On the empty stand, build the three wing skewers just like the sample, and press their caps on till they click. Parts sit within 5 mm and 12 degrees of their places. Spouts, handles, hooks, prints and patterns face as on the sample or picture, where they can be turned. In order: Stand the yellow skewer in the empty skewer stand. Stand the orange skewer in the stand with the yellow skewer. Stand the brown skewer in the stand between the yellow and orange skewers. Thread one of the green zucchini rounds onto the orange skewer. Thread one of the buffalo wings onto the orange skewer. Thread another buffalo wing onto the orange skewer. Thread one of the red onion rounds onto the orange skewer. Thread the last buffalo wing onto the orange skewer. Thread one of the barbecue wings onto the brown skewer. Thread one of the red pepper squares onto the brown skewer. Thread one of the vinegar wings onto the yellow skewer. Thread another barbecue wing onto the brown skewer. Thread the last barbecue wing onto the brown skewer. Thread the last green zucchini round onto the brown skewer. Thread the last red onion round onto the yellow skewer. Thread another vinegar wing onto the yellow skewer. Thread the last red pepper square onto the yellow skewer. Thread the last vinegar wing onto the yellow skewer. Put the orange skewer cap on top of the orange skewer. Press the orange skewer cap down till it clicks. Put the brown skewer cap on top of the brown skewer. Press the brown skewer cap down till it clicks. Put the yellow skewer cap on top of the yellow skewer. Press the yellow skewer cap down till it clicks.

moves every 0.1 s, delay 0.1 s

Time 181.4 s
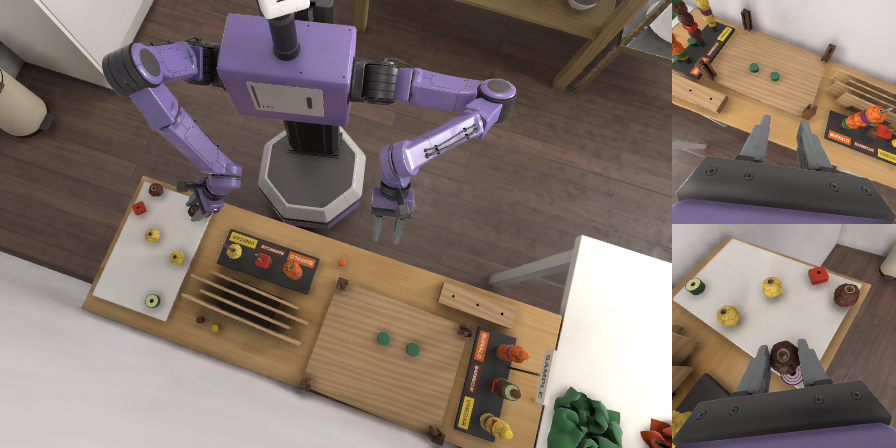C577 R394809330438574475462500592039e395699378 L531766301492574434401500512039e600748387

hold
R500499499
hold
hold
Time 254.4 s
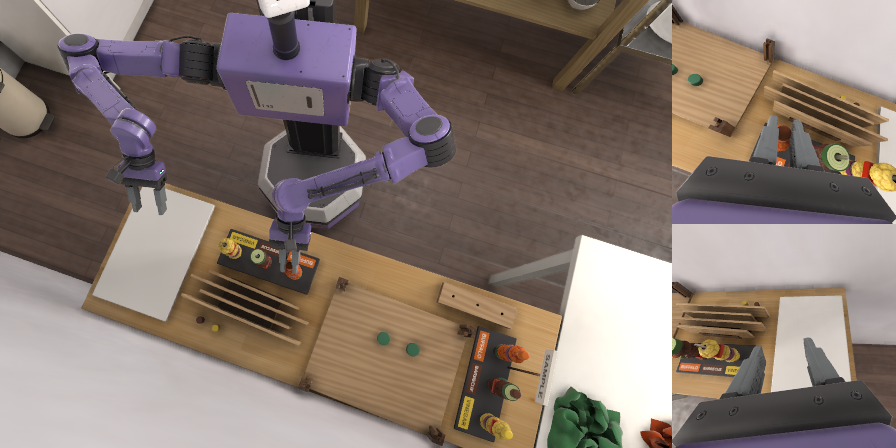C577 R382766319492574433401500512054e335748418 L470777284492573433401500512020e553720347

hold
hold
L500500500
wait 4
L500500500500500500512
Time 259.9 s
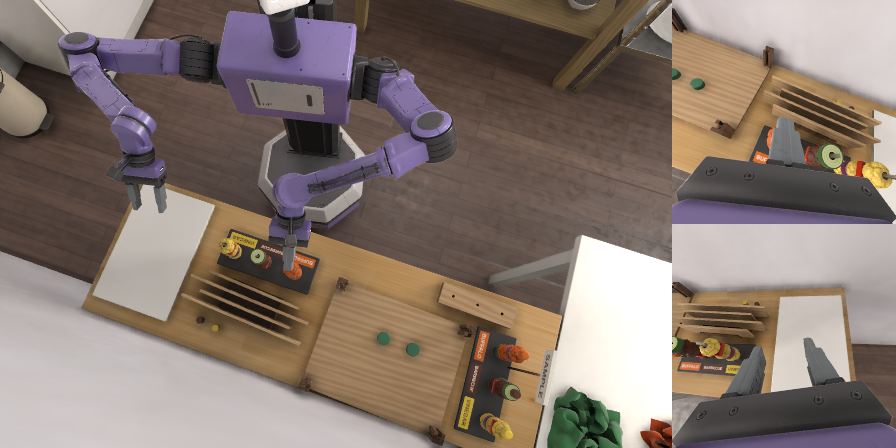C577 R382765321492574433401500512054e335748418 L470774285491571430401499512000e554719347

L501529495
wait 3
L502520495
L502510495
L502501495
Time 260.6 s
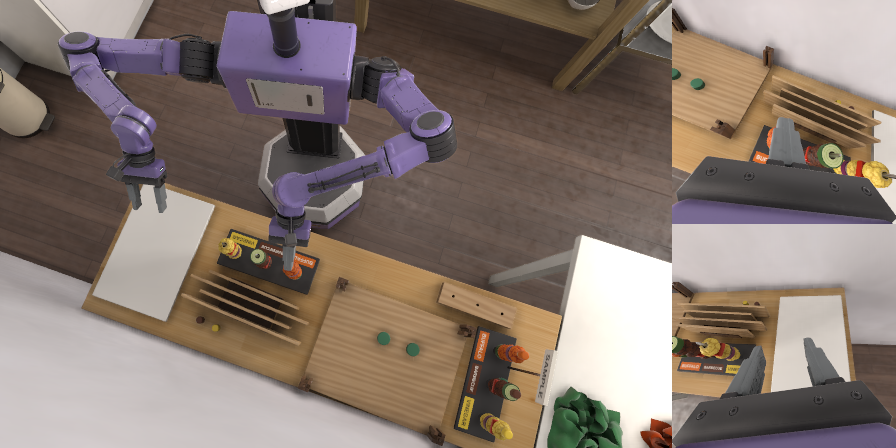C577 R382765321492574433401500512054e335748418 L470774285491571430401499512000e554719347

L501492495507500499500
L500491497511500498500
L500491500515500498500
L500496503520500497500
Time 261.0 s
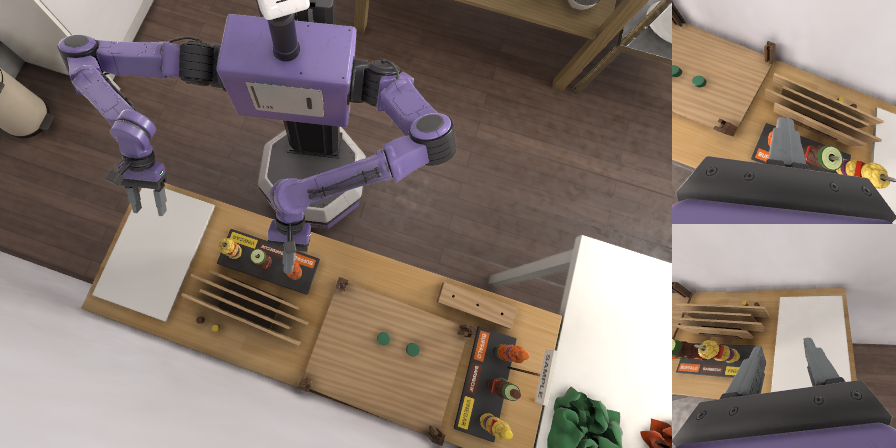C577 R382766319492574434401500512054e335748418 L471772283492577437401500512000e553718348

L500500503522500497500
L500503502523500497500
L501504502523500498500
L501503503522500498500
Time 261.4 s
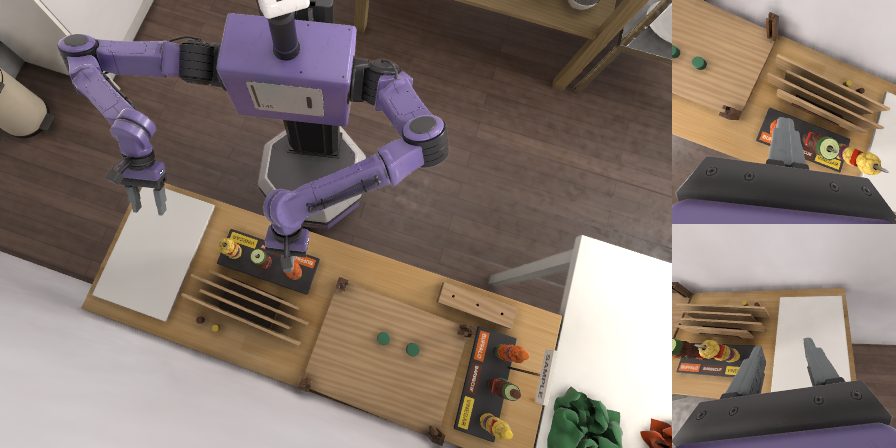C577 R382765319492574433401500512054e335748418 L471772284495590456401501512000e549718346

L500503504522500498500
L500503504522500497500
L500503504522500497500
L500503503521500497500
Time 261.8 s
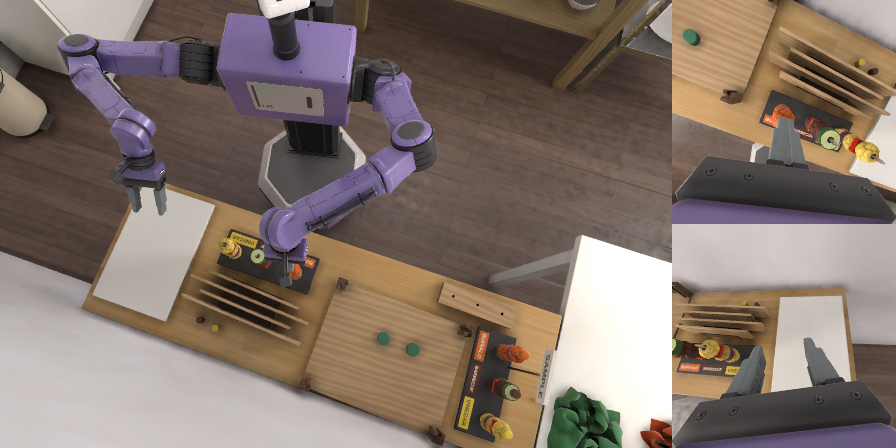C577 R382765319492574433401500512054e335748418 L471773285498598480401500512000e543719344

L500503503519500498500
L500507502513500499500
L500511502
L501515501
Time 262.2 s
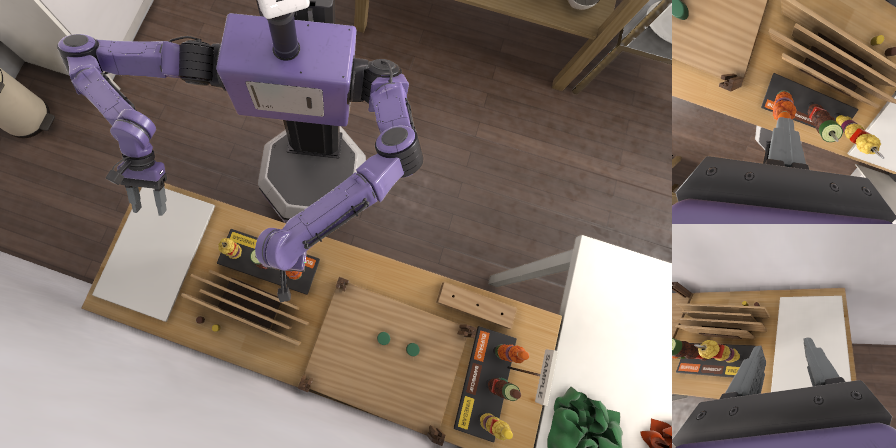C577 R382766319492574433401500512054e335748418 L471774286500600499401500512000e535721341

L501515500
L501512500
hold
hold
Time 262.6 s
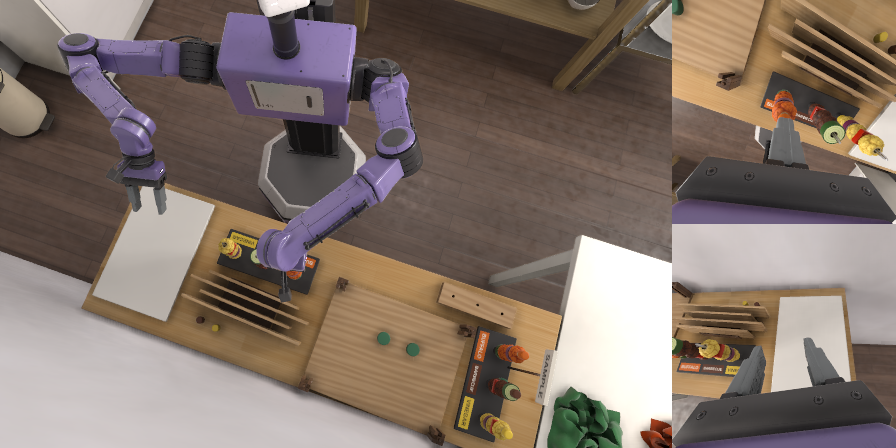C577 R382765320492574433401500512054e335748418 L471776287499600499401499512000e535722341

hold
hold
hold
hold
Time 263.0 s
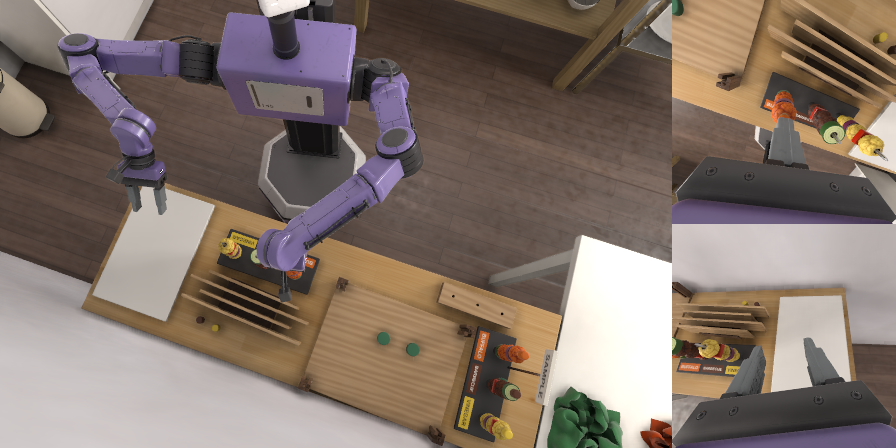C577 R382765320492574433401500512054e335748418 L471776286499600499401499512000e535723341

hold
L501513498
L501515498
L501517498
L501519498
hold
L501519498
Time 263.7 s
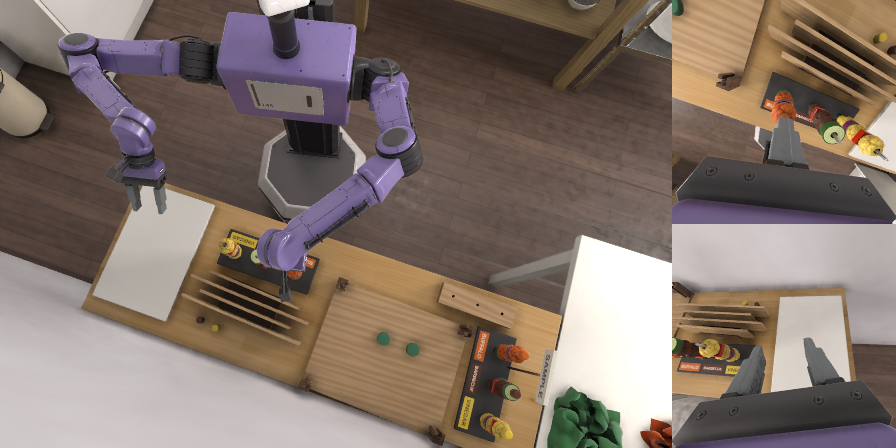C577 R382765320492574433401500512054e335748418 L471776286499600499401499512000e535723341

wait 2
L501508498
L501497498
L502485498
L507473501
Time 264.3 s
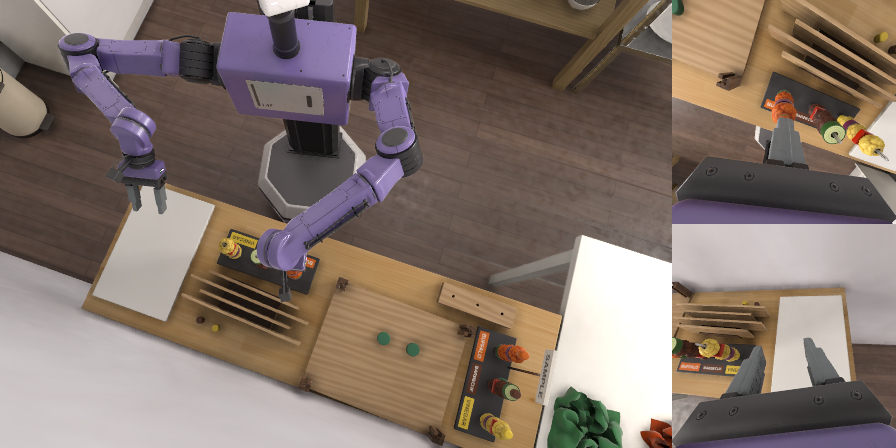C577 R382766320492574433401500512054e335748418 L471776286499600499401500512000e535723341

L523468508
L542473516
L559484521
L567493522
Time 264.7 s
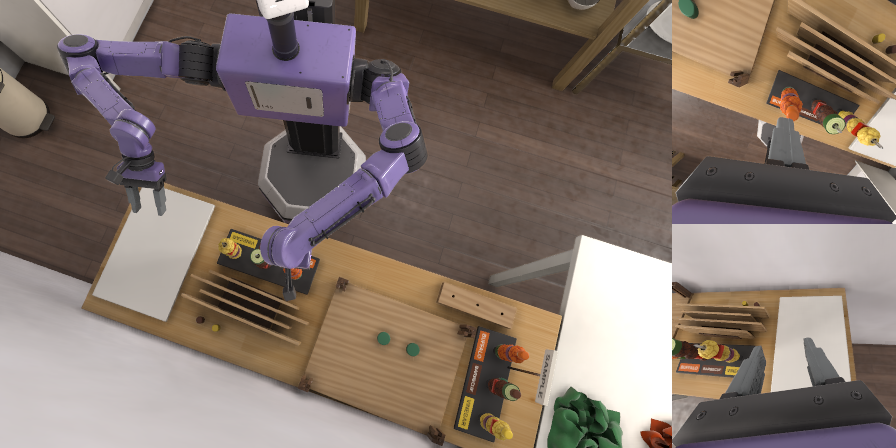C577 R382766319493574433401501512054e335748418 L476768288500600500401500512000e539718344

L569497522
L568499523
L568499524
L568499525
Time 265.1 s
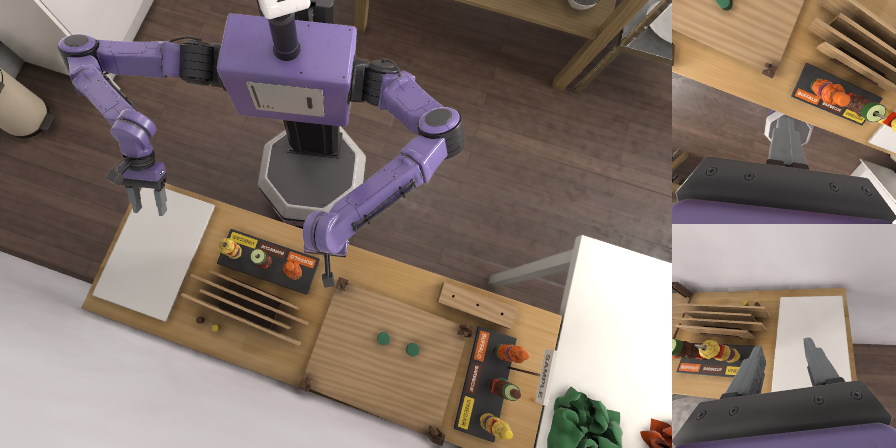C577 R382766319492574433401500512054e335748418 L497766295499600499401499512000e560717352

L566499523
L561499521
L547499516
L532500512
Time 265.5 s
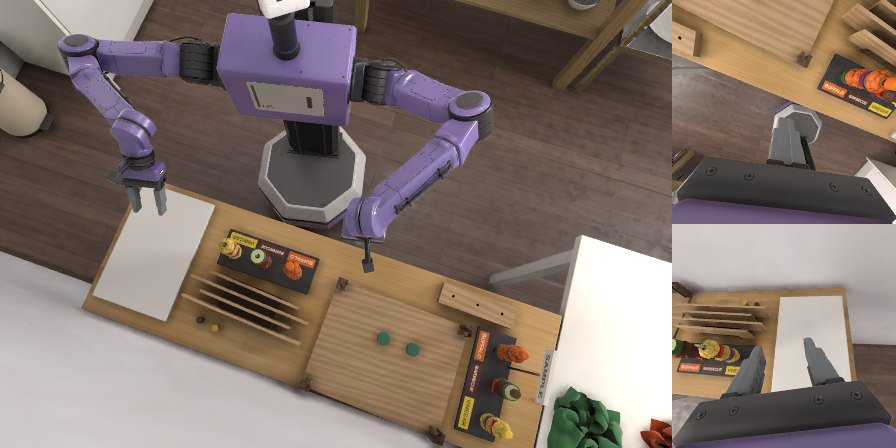C577 R382766319492574433401500512054e335748418 L518765302499600499401499512000e577720363

L517500506
hold
hold
L501500500
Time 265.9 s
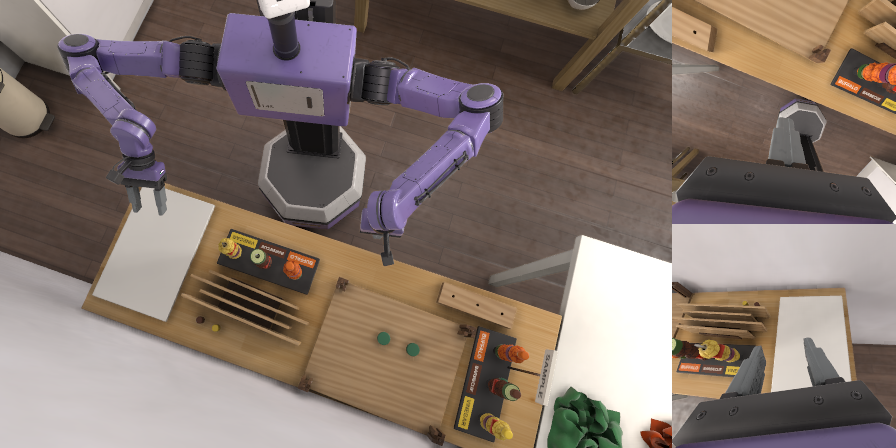C577 R382766319492574433401500512054e335748418 L526765305499600500401499512000e582722367

hold
hold
B501500504
B504500515
B509500532
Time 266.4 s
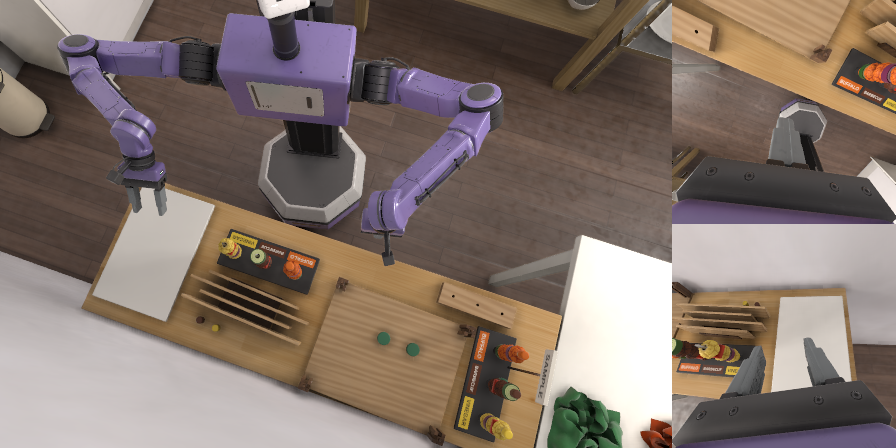C577 R383766319493574433401500511054e335748418 L527765305500600500401500511000e582722368

R502500498 L501501499 B514501549
L503502499 B518501563
B521501571
R502500499 B522501574
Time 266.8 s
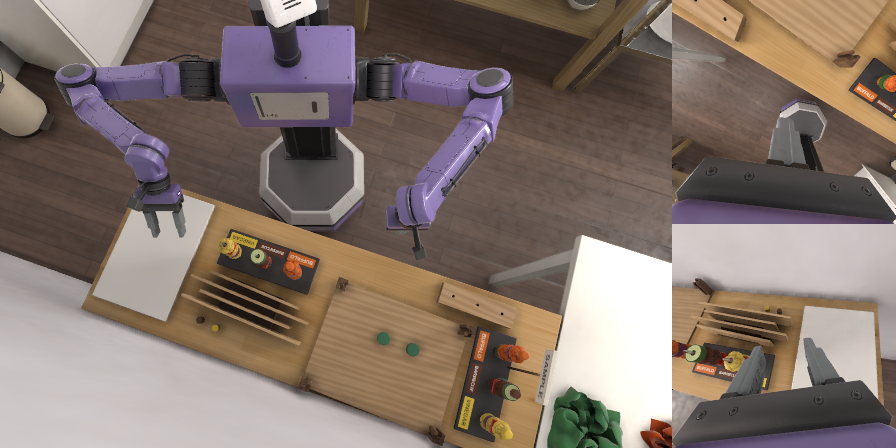C577 R399766301502574433400500497054e338748397 L544765309500600500400500497000e588722377

B521501573
B519501568
B517501558
B513501544
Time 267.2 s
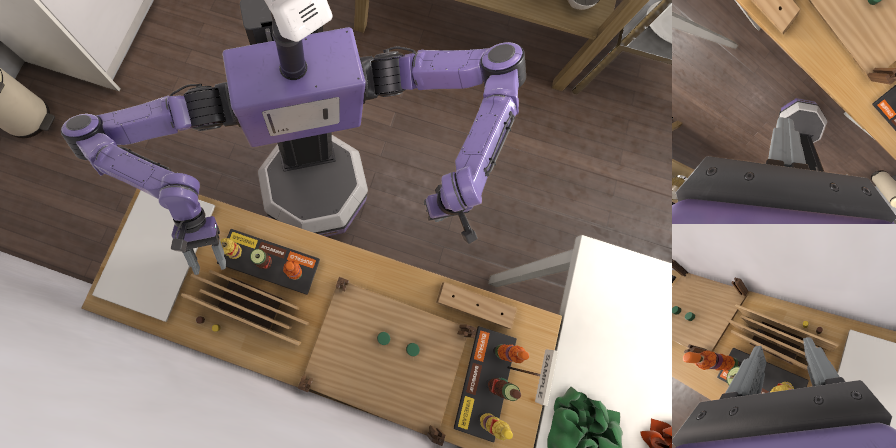C577 R426766281515574435403500477054e347747362 L566765317500600500403500477000e597722393

R499500501 L499499500 B508500527
R497500501 L498499500
R496500502500500500500 L497498500
hold
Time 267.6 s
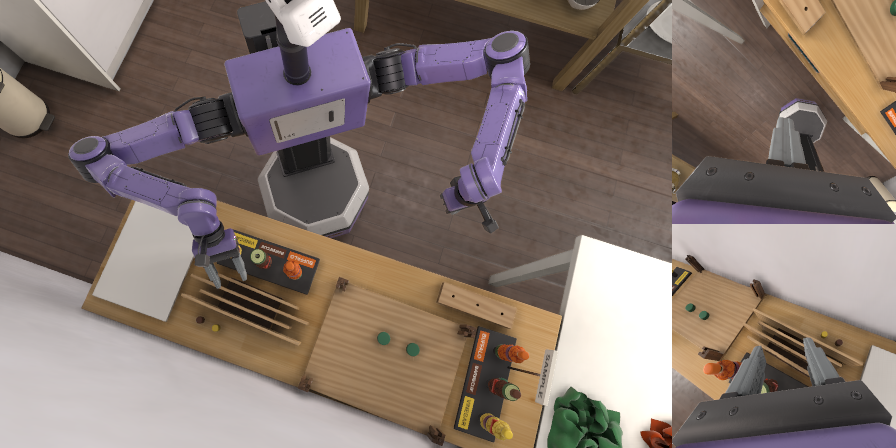C577 R436766275520574436404500471054e353747347 L574765321499600500404499471000e599722401

R499500501
hold
hold
hold
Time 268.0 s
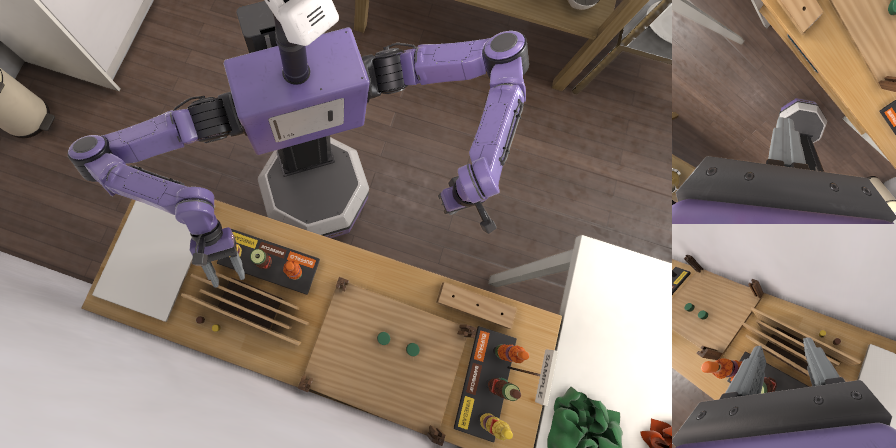C577 R435766276519574436404500471054e353748348 L573765321500600500404500471000e599722400

hold
R492509494
R486517487501500500497
R481522483505497502500
